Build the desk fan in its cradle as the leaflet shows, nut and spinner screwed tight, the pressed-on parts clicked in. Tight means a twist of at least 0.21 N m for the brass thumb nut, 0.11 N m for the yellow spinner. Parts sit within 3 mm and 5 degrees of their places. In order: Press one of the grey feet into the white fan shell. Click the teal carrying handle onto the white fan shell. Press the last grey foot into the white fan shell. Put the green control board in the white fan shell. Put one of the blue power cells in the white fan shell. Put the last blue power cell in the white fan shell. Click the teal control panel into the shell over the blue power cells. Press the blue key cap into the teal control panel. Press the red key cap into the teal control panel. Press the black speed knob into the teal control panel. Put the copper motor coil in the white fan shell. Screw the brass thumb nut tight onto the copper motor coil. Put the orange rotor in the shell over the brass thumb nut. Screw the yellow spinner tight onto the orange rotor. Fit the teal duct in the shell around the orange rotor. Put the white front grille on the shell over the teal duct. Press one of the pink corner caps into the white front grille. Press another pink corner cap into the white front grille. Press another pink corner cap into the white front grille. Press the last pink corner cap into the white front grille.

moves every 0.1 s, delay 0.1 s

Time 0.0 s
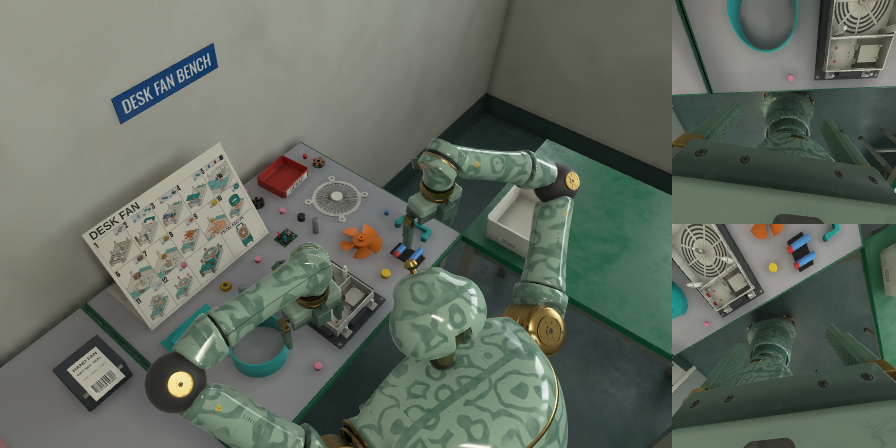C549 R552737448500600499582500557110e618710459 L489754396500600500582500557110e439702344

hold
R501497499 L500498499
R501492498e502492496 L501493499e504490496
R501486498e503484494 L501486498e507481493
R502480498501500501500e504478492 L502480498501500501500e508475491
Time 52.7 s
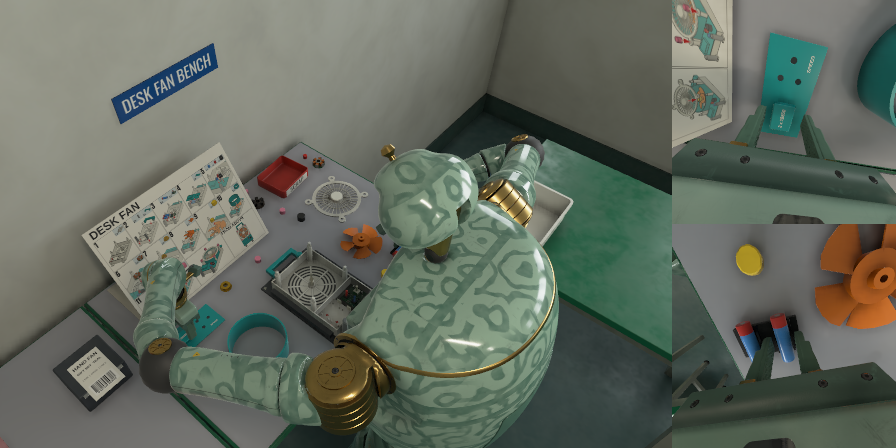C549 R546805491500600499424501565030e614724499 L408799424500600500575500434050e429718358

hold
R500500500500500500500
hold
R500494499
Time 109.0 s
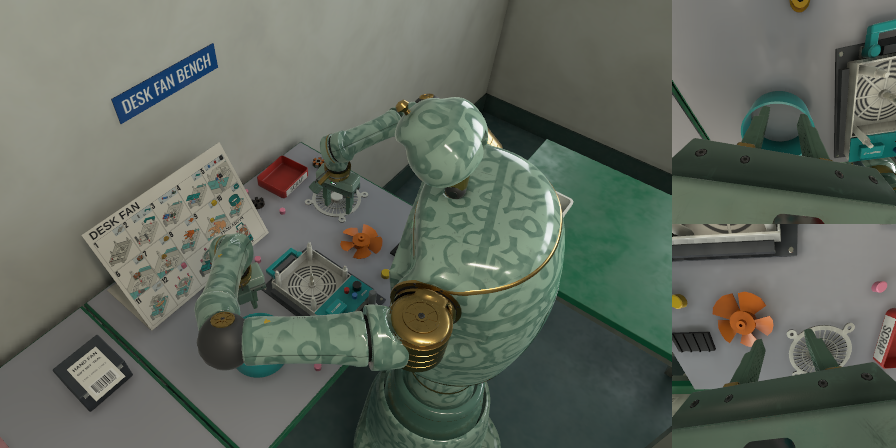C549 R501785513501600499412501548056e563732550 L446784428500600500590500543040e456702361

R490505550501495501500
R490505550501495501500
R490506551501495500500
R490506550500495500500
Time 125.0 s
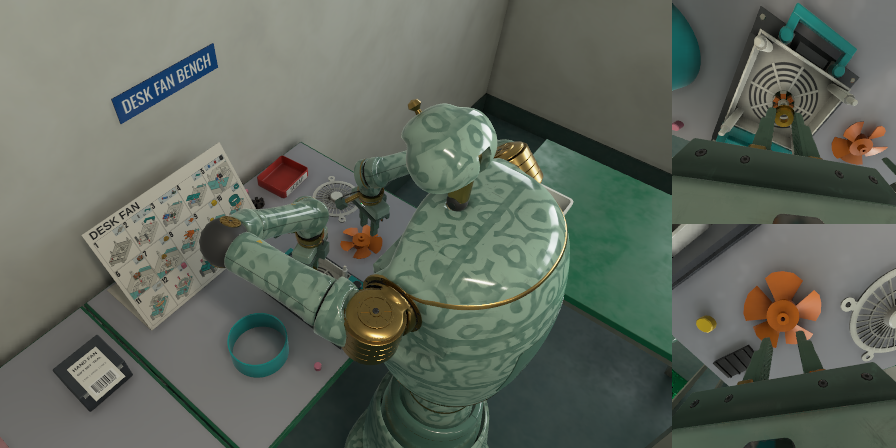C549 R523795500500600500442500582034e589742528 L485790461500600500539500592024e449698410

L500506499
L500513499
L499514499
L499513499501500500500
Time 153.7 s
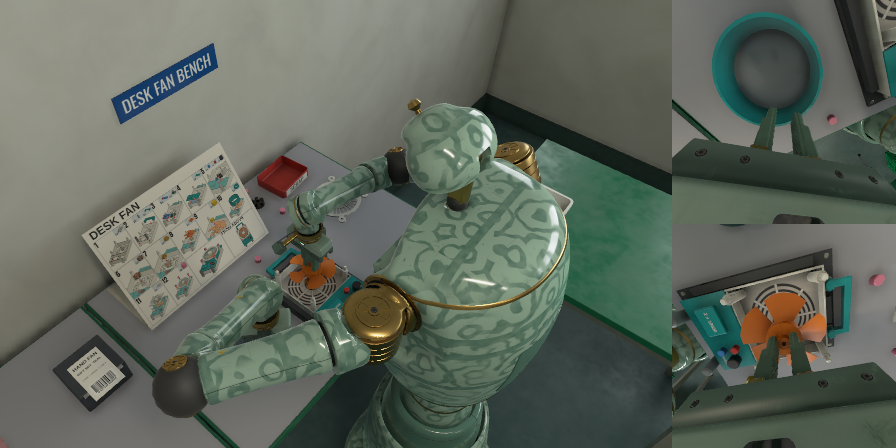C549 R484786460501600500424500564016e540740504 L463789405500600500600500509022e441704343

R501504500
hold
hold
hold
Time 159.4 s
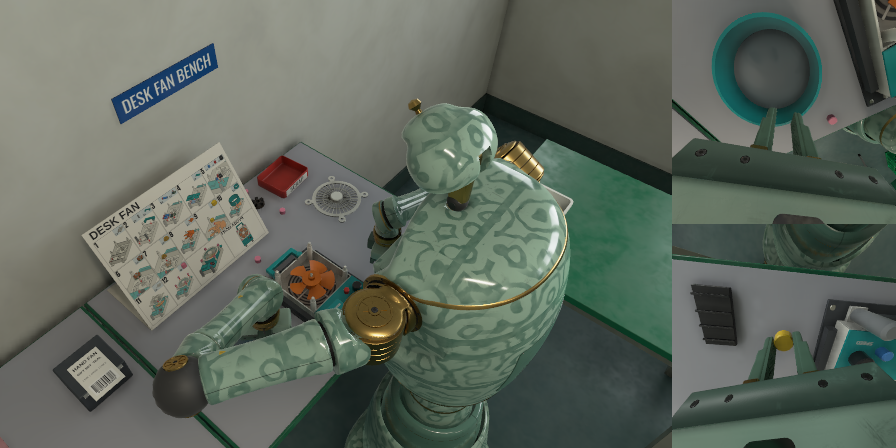C549 R528797469499600498469498405024e580758514 L463789405500600500600500509022e441704343

R460466492501473500500
R458470492500471499500e448474500
R456475492500469499500e452474495
R453488491500467500500e460486485
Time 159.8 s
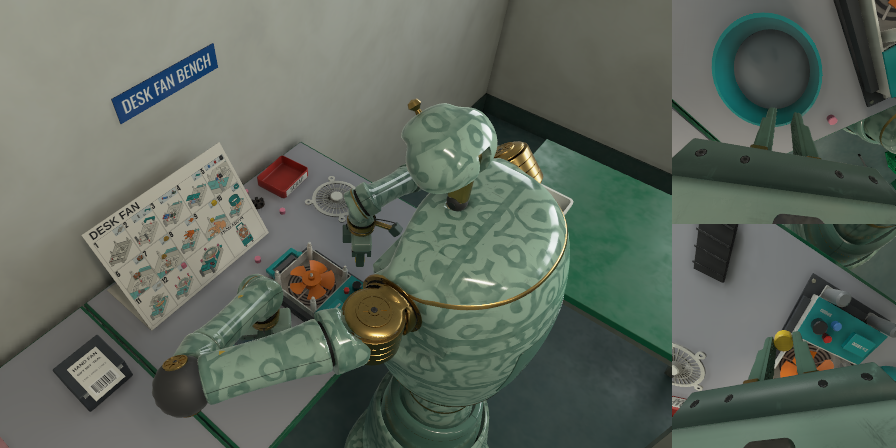C549 R513784465500600499505499400024e562749515 L463789405500600500600500509022e441704343

R451501490500466501500e467498476
R453510491500467501500e473507470
R458515492501471501500e480513466
R472518494501480501500
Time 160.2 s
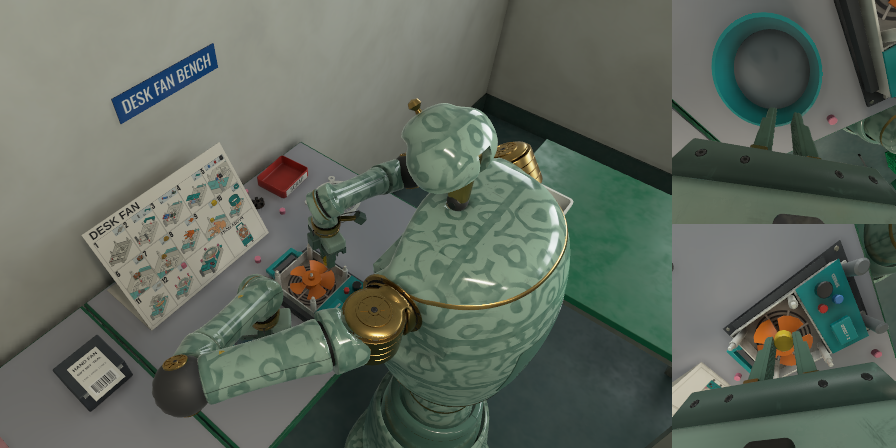C549 R492783461501600499553499415024e547746506 L463789405500600500600500509022e441704343

R485517497500489501500
R495512499
hold
hold
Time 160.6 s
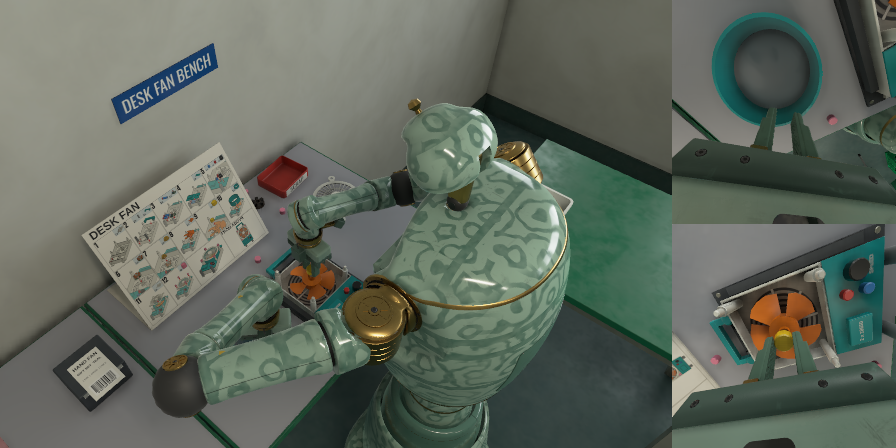C549 R484789460501600500569499427024e544751496 L463789405500600500600500509022e441704343

hold
hold
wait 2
R500501500499500501500
R499503499
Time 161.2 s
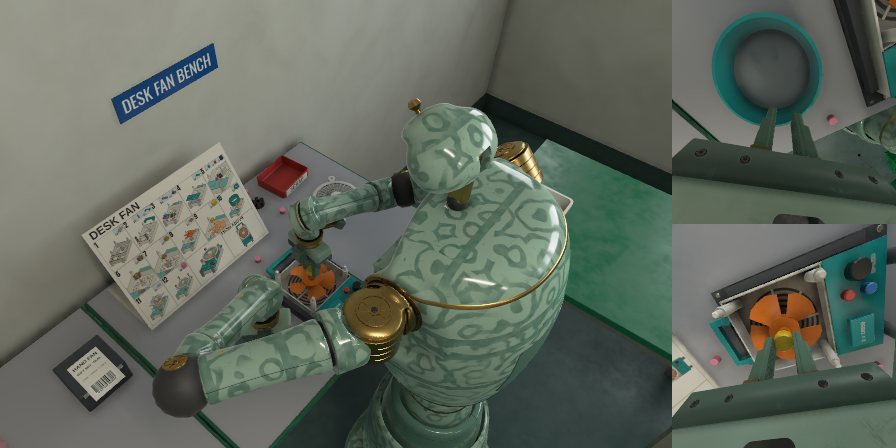C549 R484790460500600499568500427024e545752496 L463789405500600500600500509022e441704343

R500505499
R500507499
R501506500
R500503500
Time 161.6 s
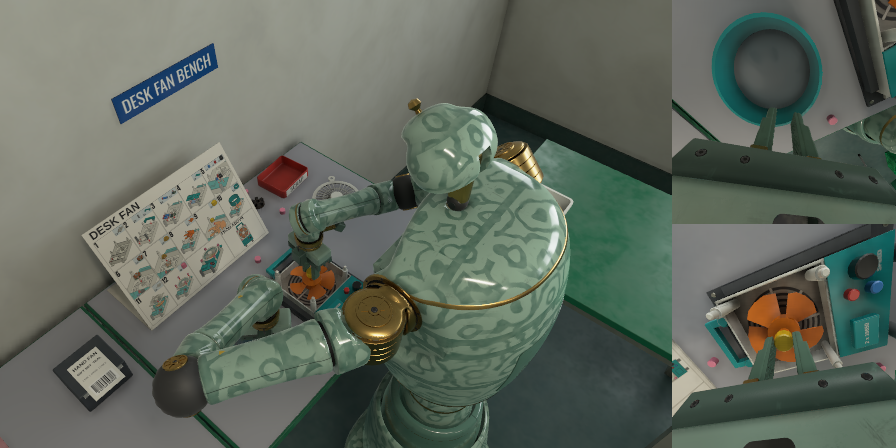C549 R484792459500600499568499427024e545753495 L463789405500600500600500509022e441704343

hold
hold
R501502500500524500500
R501502500500549500500
R501502500500558500500e500499502
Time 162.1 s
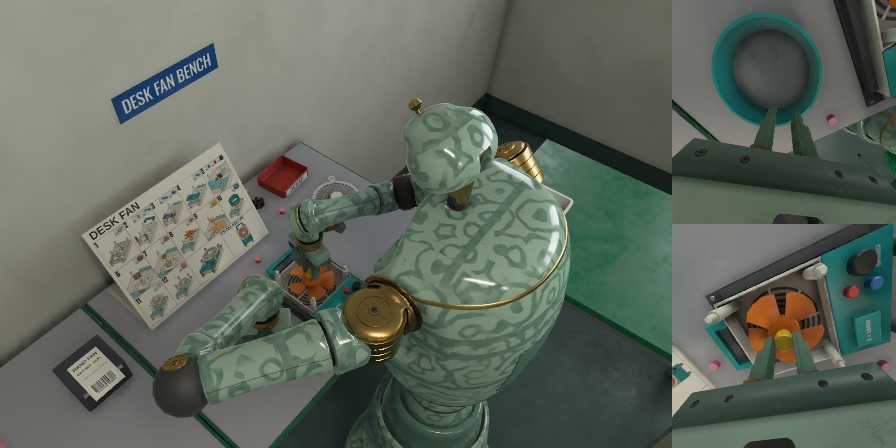C549 R484792460500600499558499418024e545753496 L463789405500600500600500509022e441704343

R501502500500559500500
R501502500500559500500
R501502500500560500500e500498503
R501502499500560500500
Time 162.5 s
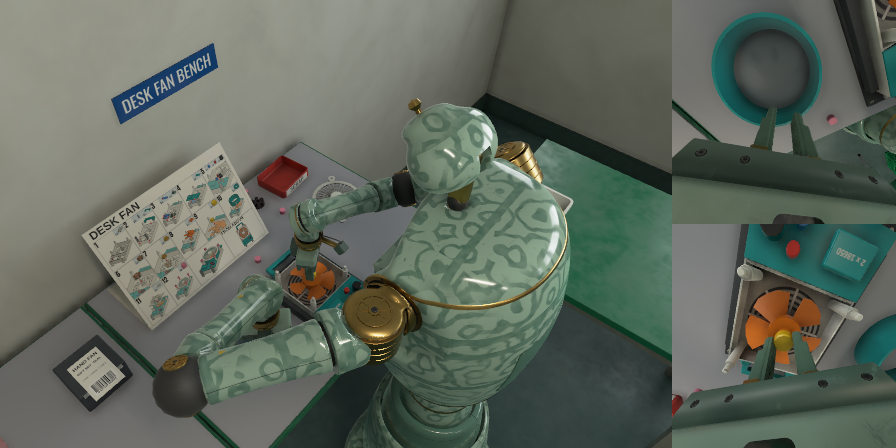C549 R484792460500600498465498406024e545751498 L463789405500600500600500509022e441704343

R501502499500560500500
R501502499500560500500e499497503
R501502499500560500500
R501502499500559500500
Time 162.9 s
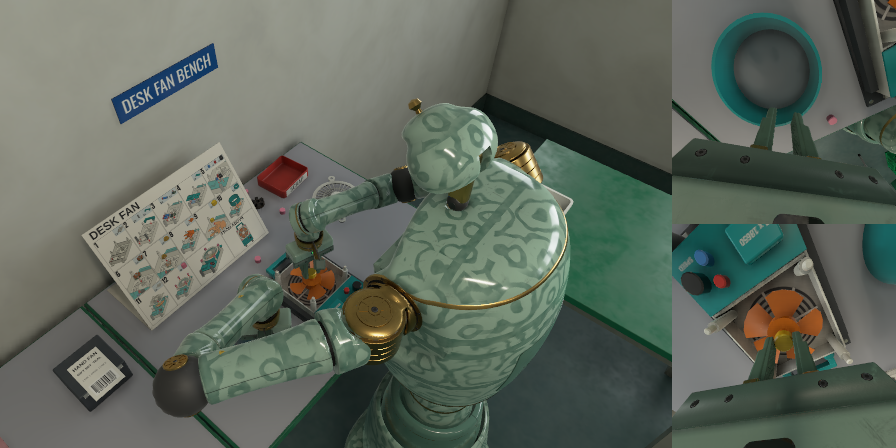C549 R484792460500600498405499467024e544749500 L463789405500600500600500509022e441704343

R501502499500560500500e499497502
R500502499500560500500
R500502499500559500500
R500502499500559500500e499497502
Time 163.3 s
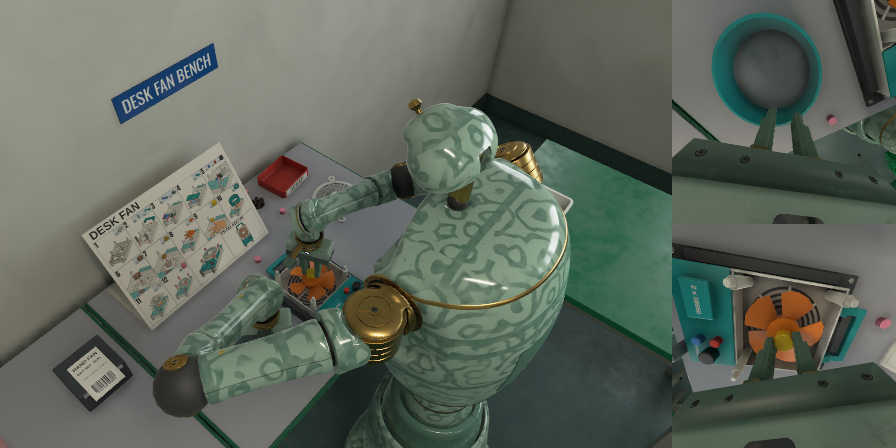C549 R484792460499600498414500552024e543747501 L463789405500600500600500509022e441704343

R500502500500560500500
R500502500500560500500
R500502500500560500500e499497502
R500502500500559500500
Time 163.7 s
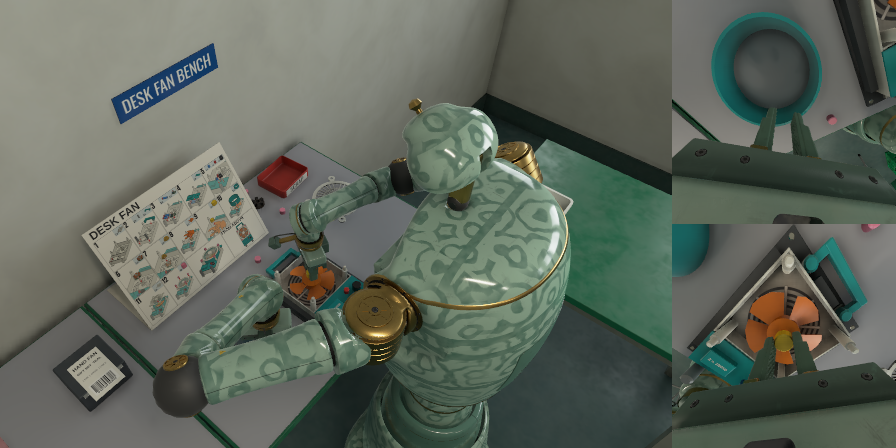C549 R484792459499600499475501597024e543745502 L463789405500600500600500509022e441704343

R500502500500559500500
R500502500500560500500e499497502
R500502501500560500500
R500502501500559500500
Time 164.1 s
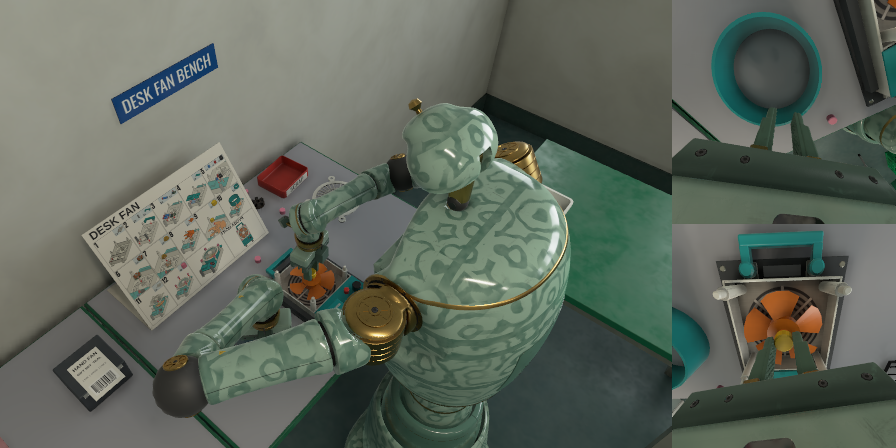C549 R484792459500600499567501574024e542743503 L463789405500600500600500509022e441704343

R501502501500555500500
R501502501500535500500
R501502501500513500500
R501502501500503500500
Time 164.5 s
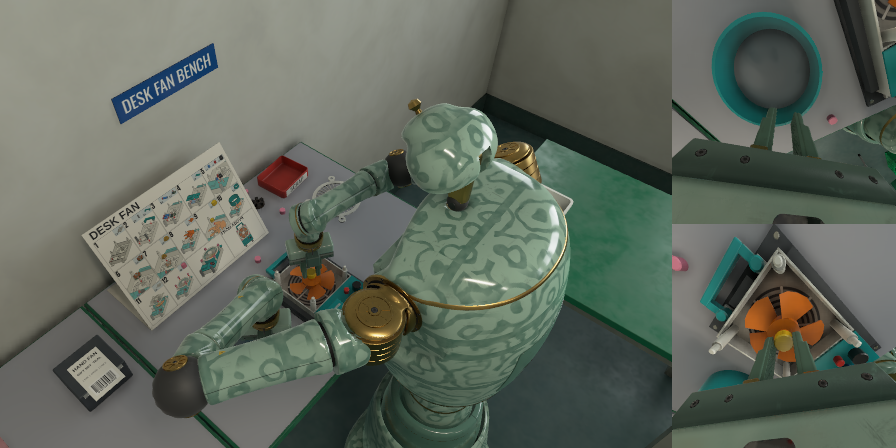C549 R484792459500600498598501521024e541741505 L463789405500600500600500509022e441704343

hold
hold
R501502501500500500510
R501502501500500500508
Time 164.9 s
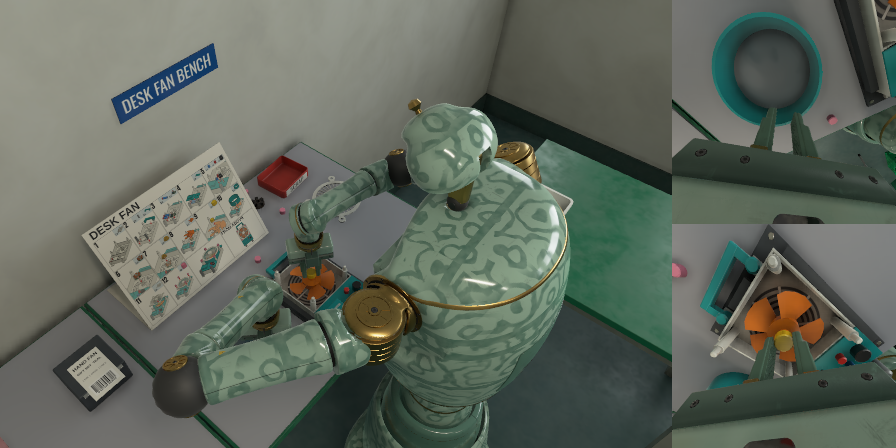C549 R484792459500600498598501520024e541741505 L463789405500600500600500509022e441704343

hold
hold
R500499500500496500500e501503498
R500498500500476500500e501505497
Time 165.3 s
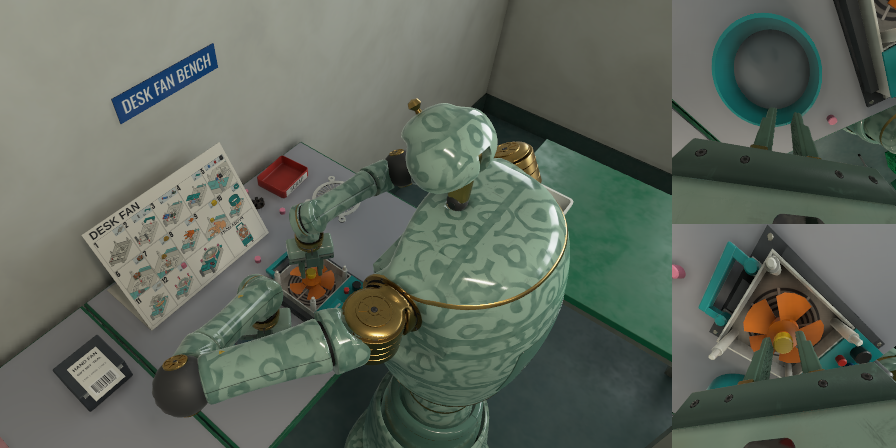C549 R484793460500600498598501520032e542741505 L463789405500600500600500509022e441704343

R500498499500454500500
R501498499500444500500
R501499500500442500500e502506497
R500500500500442500500
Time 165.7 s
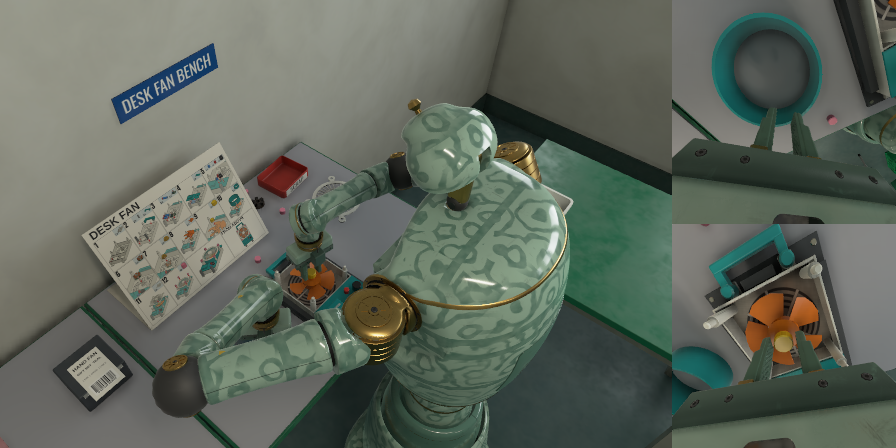C549 R484792459500600498572501569032e542743504 L463789405500600500600500509022e441704343

R500500500500441500500
R500500500500442500500e502506496
R501500499500442500500
R500499499500441500500
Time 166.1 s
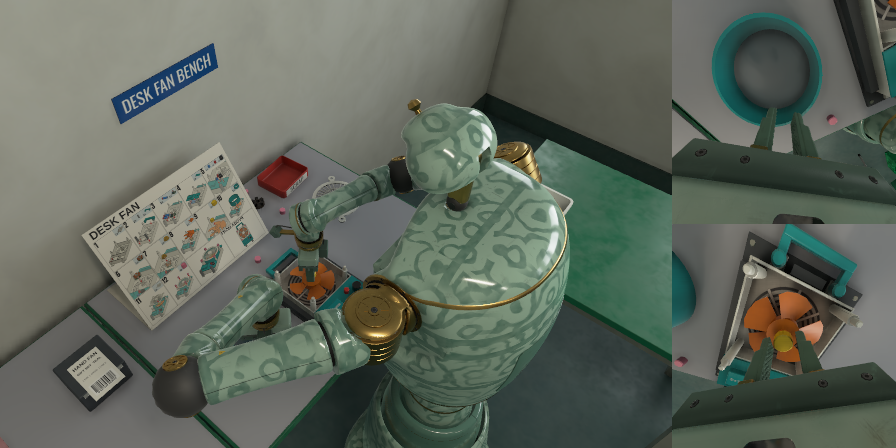C549 R484793460500600498484502599032e543746502 L463789405500600500600500509022e441704343

R500499500500441500500e502505495
R500500500500442500500
R501500500500442500500
R501500500500442500500e502506496
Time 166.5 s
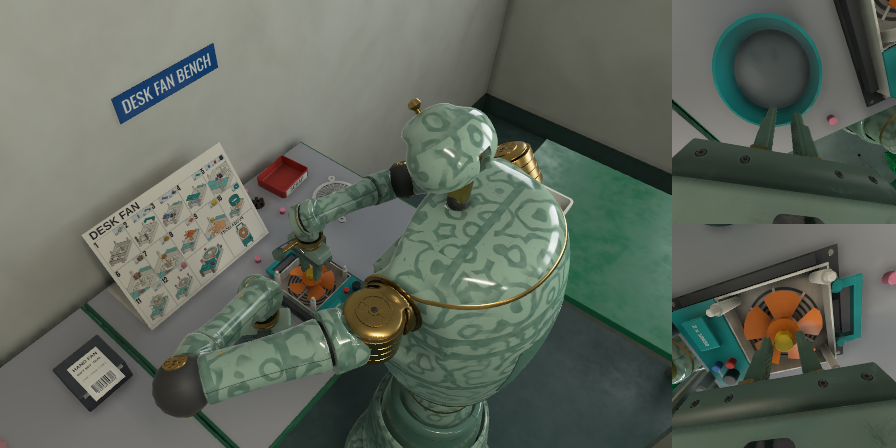C549 R484792460500600498414501551032e544747500 L463789405500600500600500509022e441704343

R500500500500442501500
R500499499500441501500
R501499499501441500500e501505496
R501500500501441500500
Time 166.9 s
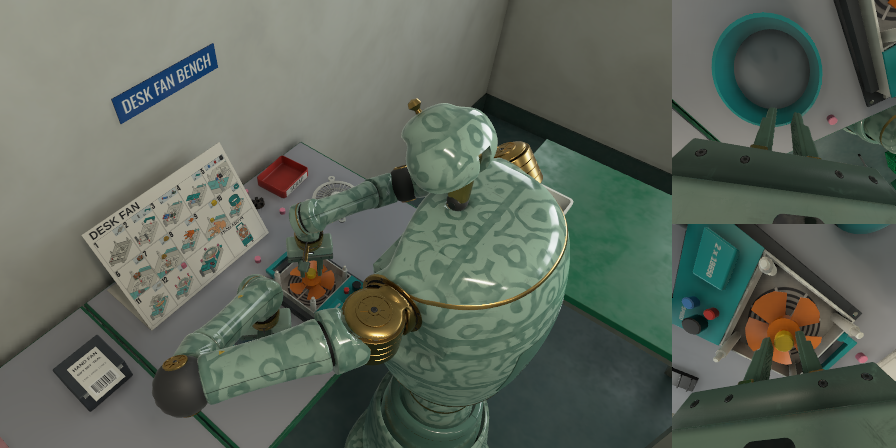C549 R484792459500600498406499467032e544750499 L463789405500600500600500509022e441704343

R500500500500442500500
R500499500500442500500e502504495
R500500500500442500500
R500500500500442500500
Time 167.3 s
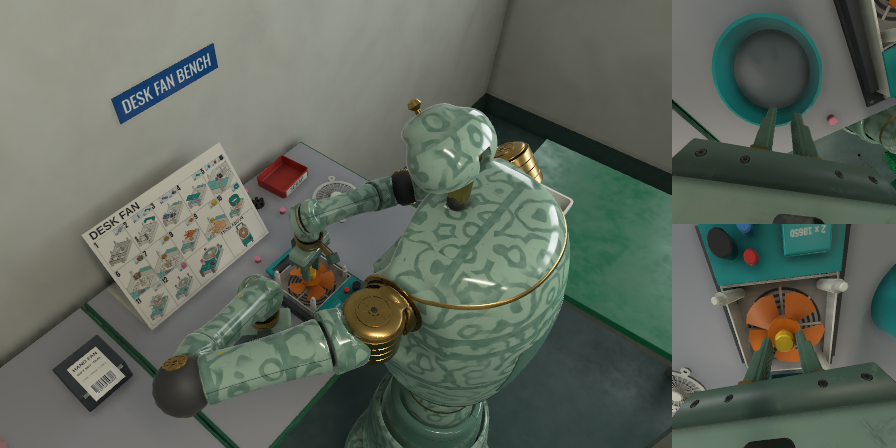C549 R484792459500600499464499407032e545752497 L463789405500600500600500509022e441704343

R500500500500442500500e502505496
R500499499500442500500
R501499499500442500500e502506495
R501499500500442500500
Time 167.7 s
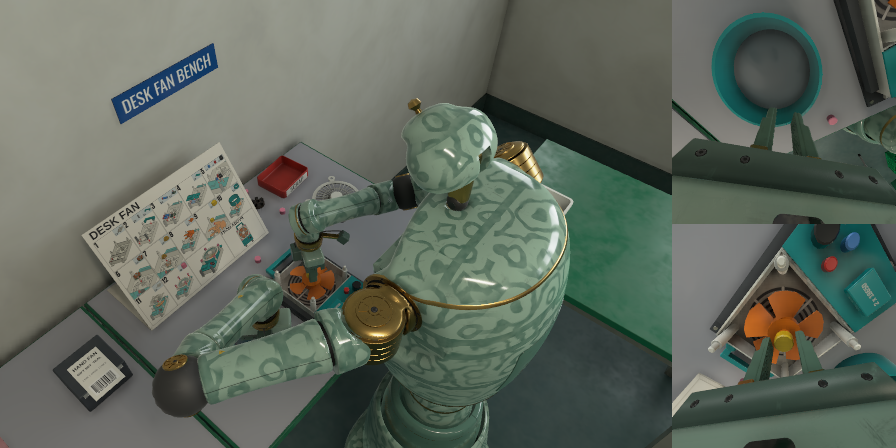C549 R484793460500600499538499408032e545753495 L463789405500600500600500509022e441704343

R500500500500445500482
R500500500500466500500
R500500500500488500500
R501500500500498500500
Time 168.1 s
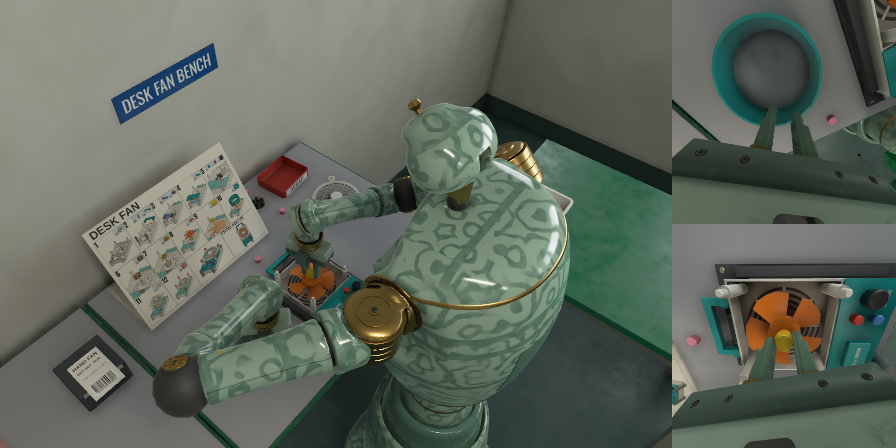C549 R484792460500600499590500456025e546754494 L463789405500600500600500509022e441704343

R501500500500504500500
R501500500500525500500e500500499
R500500500500546500500
R500500500500556500500
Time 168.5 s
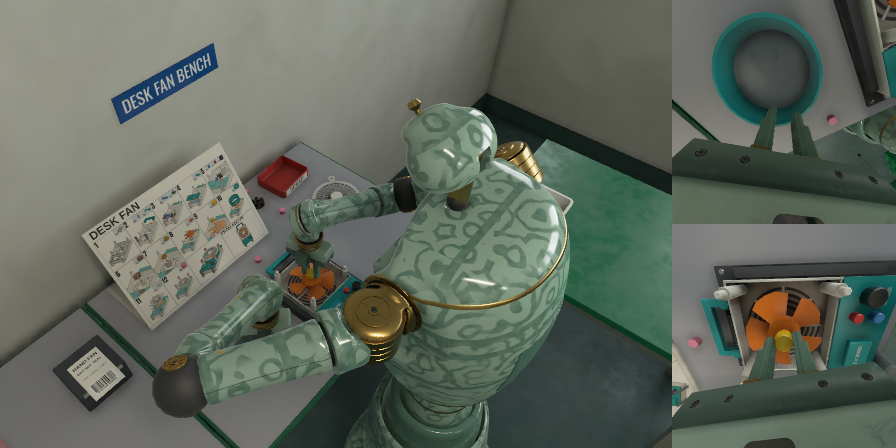C549 R484792460500600499577499437025e546754495 L463789405500600500600500509022e441704343

R501500500500559500500e499497504
R501500500500559500500
R501500500500558500500
R501500500500559500500e499497503
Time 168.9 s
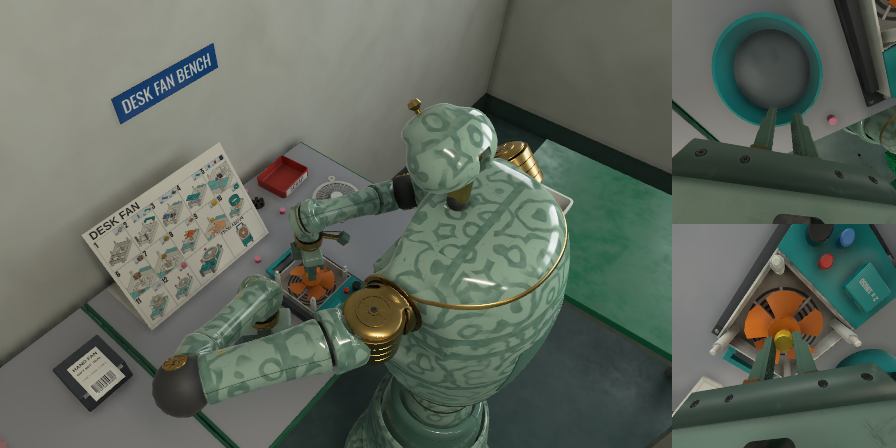C549 R484792460500600498502498400025e545752497 L463789405500600500600500509022e441704343

R500500500500559500500
R500500500500559500500
R500500500500559500500e499497504
R500500500500559500500
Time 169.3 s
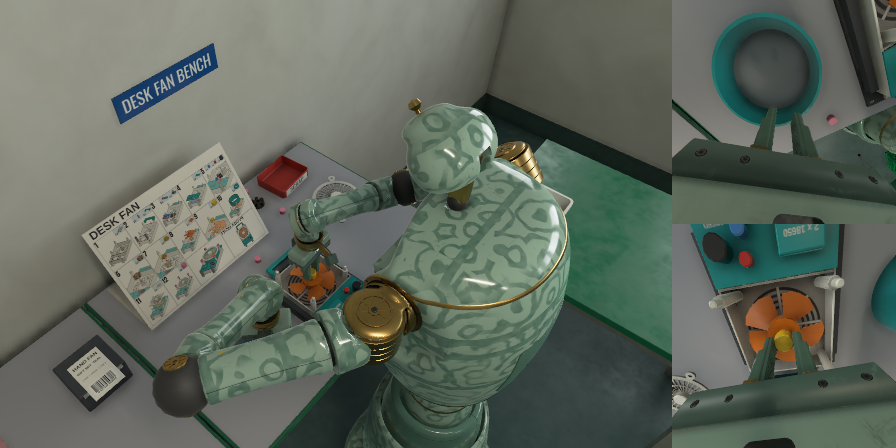C549 R484792460500600498432499427025e545751498 L463789405500600500600500509022e441704343

R500500500500559500500
R500500500500559500500e499496502
R500500500501559500500
R500500500501559500500
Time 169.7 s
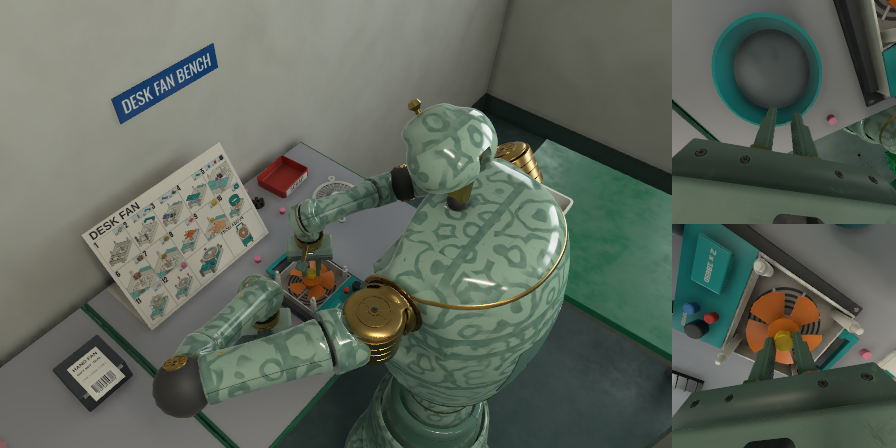C549 R484792460500600498400500506025e544749499 L463789405500600500600500509022e441704343

R500500500500559500500e499497503
R501500500500559500500
R501500500500559500500
R501500500500559500500
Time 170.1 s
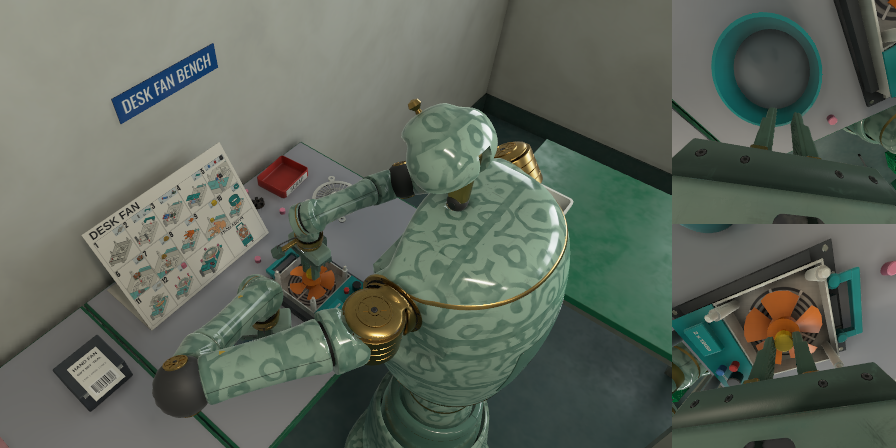C549 R484792459500600498441501580025e543747501 L463789405500600500600500509022e441704343

R500501500500559500500e499497502
R500501500500558500500
R500501500500558500500
R500501500500559500500e499496503
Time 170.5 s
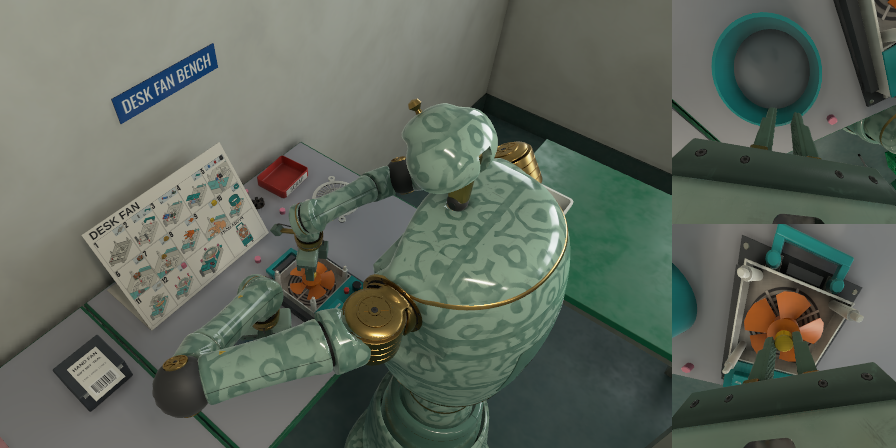C549 R484792459500600498534502594025e542744503 L463789405500600500600500509022e441704343

R501501500500559500500
R501501500500559500500
R501501500500555500500e499496502
R501501500500534500500
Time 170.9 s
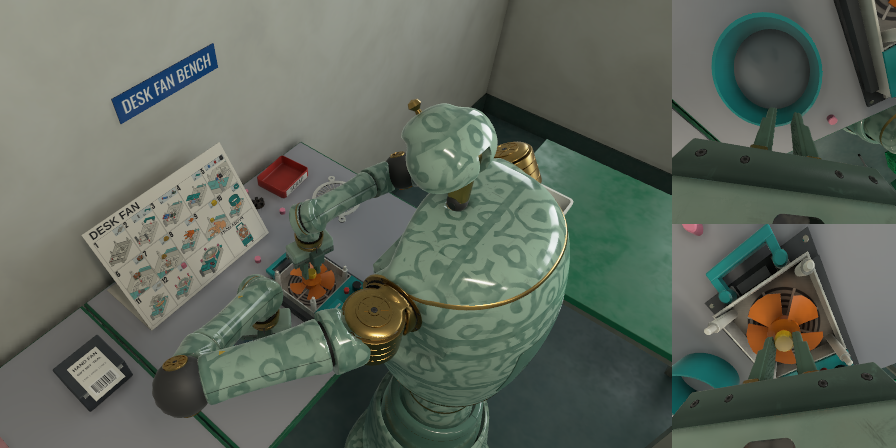C549 R484792459500600498594501534025e542742504 L463789405500600500600500509022e441704343

R501501500500513500500
hold
hold
R501501500500499500510
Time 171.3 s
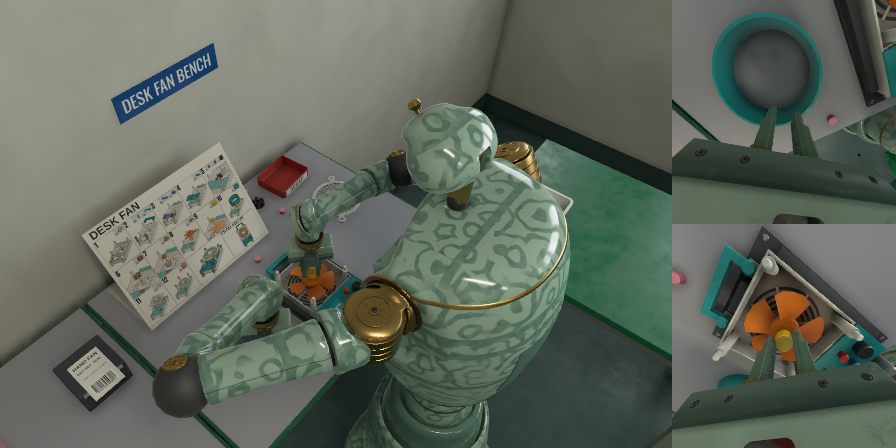C549 R484792459499600498599501514025e542741504 L463789405500600500600500509022e441704343

R501501500500499500508
R500500500500495500500
R500499500500475500500
R500499500500454500500e501505497
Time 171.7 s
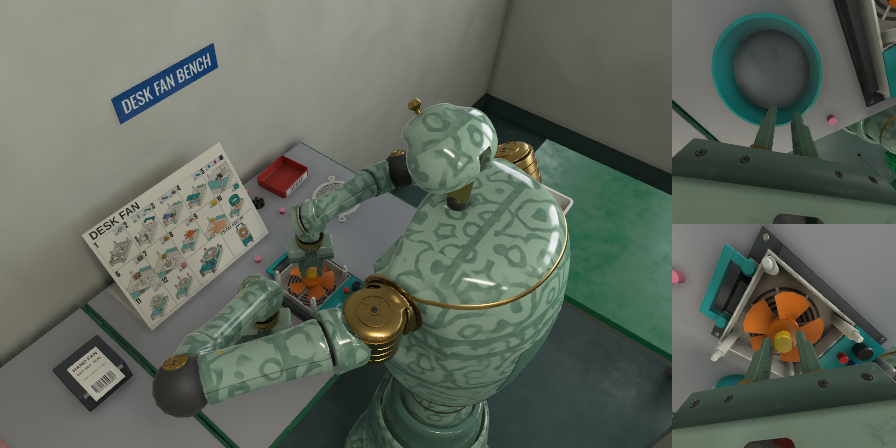C549 R484793459500600498599501517033e542742504 L463789405500600500600500509022e441704343

R500499500501444500500
R500500500501442500500
R500499499500441500500e502506496
R501499499500440500500
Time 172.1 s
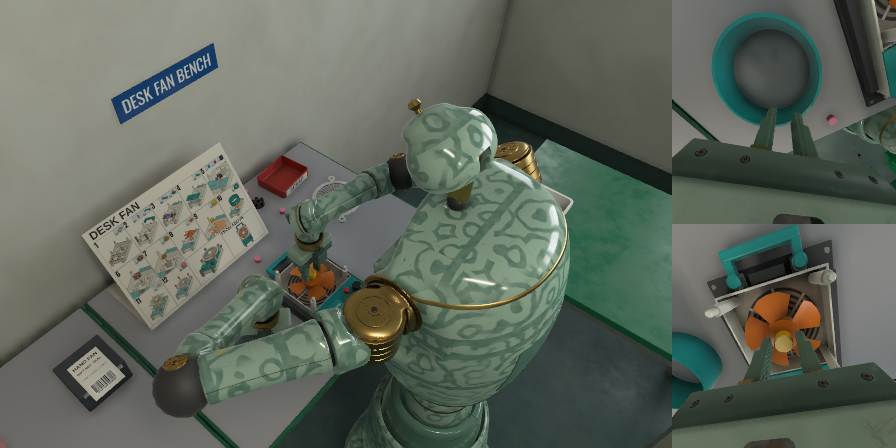C549 R484793460500600499560501580033e542743503 L463789405500600500600500509022e441704343

R501500499500441500500
R500500500500442500500e502506495
R500500500500441500500
R500500500500441500500
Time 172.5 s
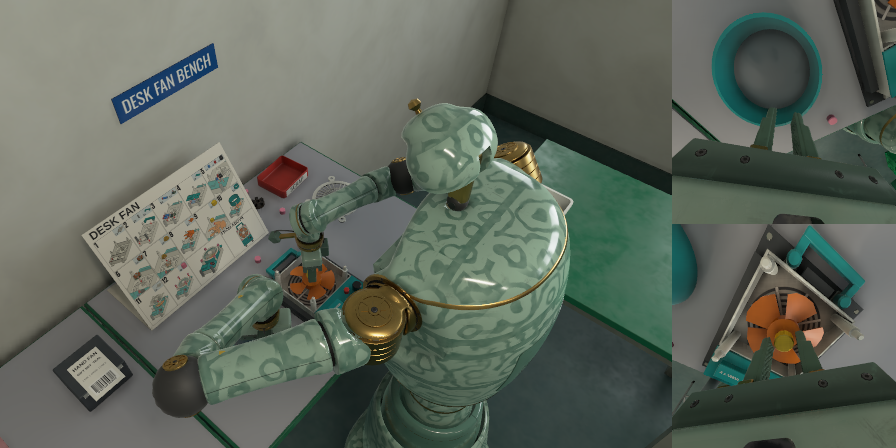C549 R484793459500600498466502594033e544746501 L463789405500600500600500509022e441704343

R500499500500442500500e501506496
R500499500500441500500
R501500500501441500500
R501500500501441500500e502505496
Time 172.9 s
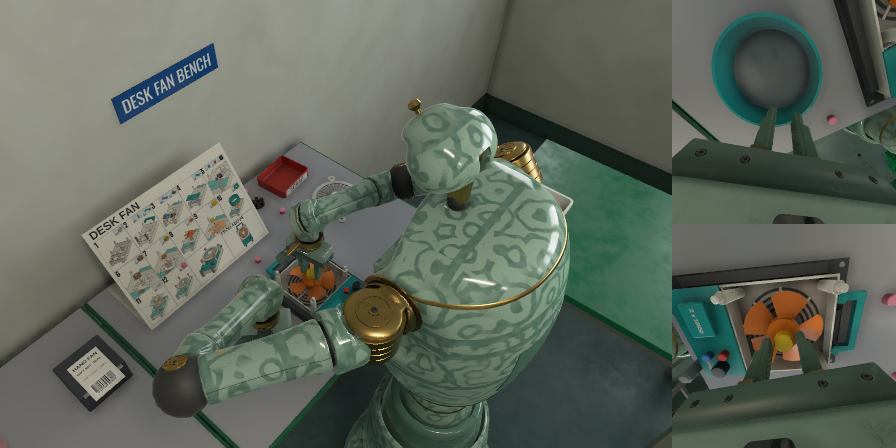C549 R484793459500600498410501544033e544748500 L463789405500600500600500509022e441704343

R500499500500441500500
R500499500500441500500
R500500499500442500500e502505495
R500500499500441500500
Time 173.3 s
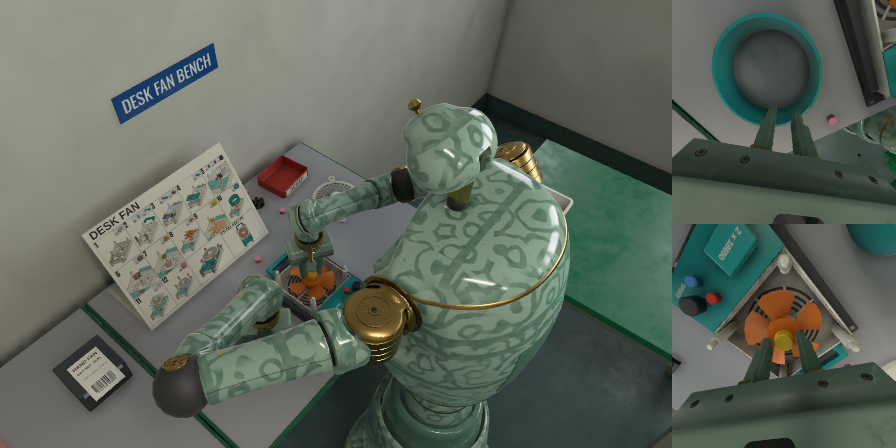C549 R484793460500600499409500458033e544750499 L463789405500600500600500509022e441704343

R500499500500441500500
R501500500500441500500e503506496
R501500500500441500500
R500500500500441500500
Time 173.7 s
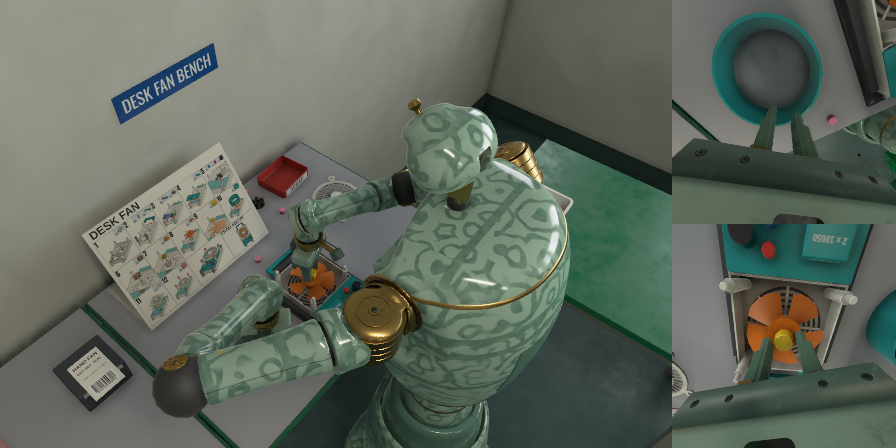C549 R484793460500600499474499404033e545752497 L463789405500600500600500509022e441704343

R500499500500441500500e502505495
R501499500500441500500
R501500499500441500500
R500500499500446500482
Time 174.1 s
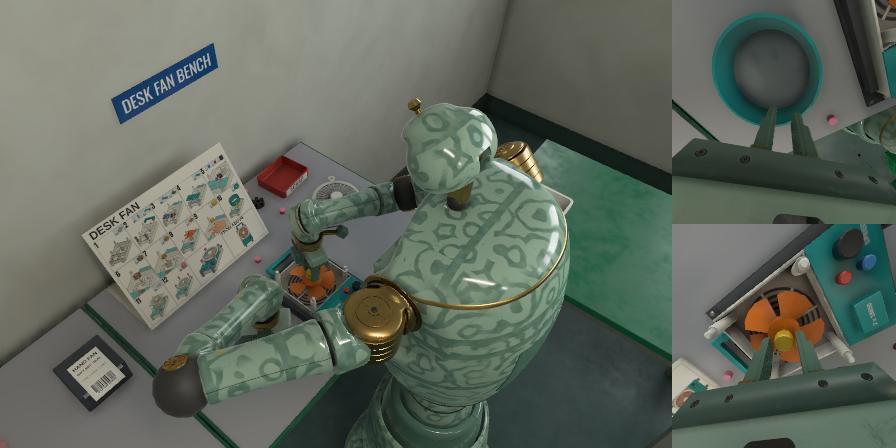C549 R484793460500600499566499425033e546754495 L463789405500600500600500509022e441704343

R500500500500465500500e501504496
hold
hold
R500499500500504500500
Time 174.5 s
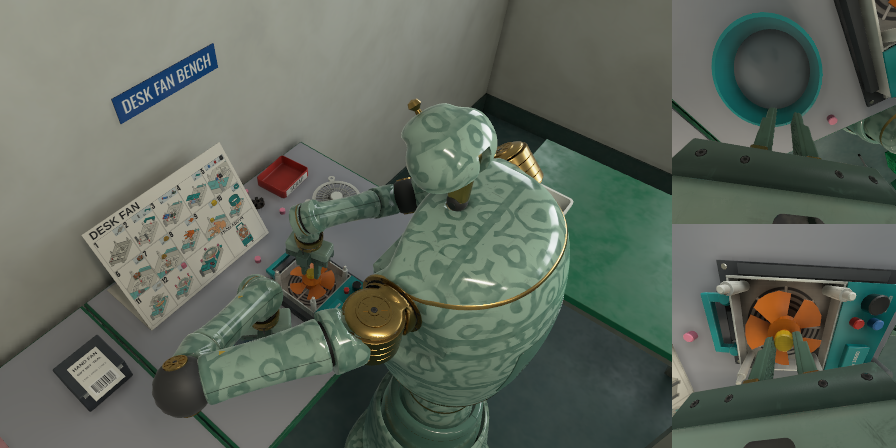C549 R484793460500600499591500459025e546755494 L463789405500600500600500509022e441704343

R500499500500524500500
R500499500500546500500
R501499500500557500500e500497503
R501499500500559501500
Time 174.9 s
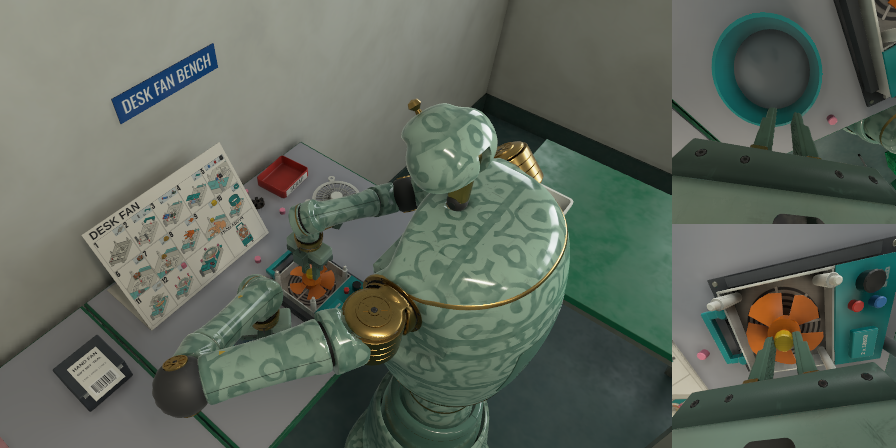C549 R484793460500600499563499423025e546754495 L463789405500600500600500509022e441704343

R501499500500559501500
R501500499500559500500
R501500499500559500500e498497503
R501500499500559500500
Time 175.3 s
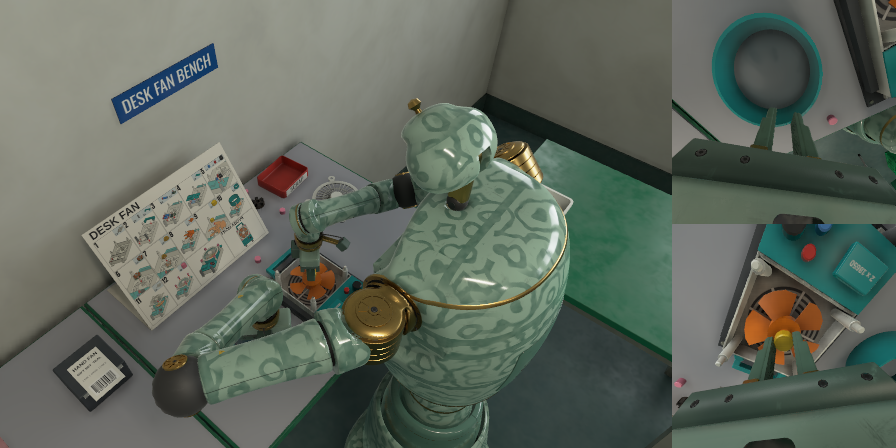C549 R484793460500600499481499402025e545752497 L463789405500600500600500509022e441704343

R501500499500559500500
R501500499500559500500e499497502
R501500499500558500500
R501500499500559500500
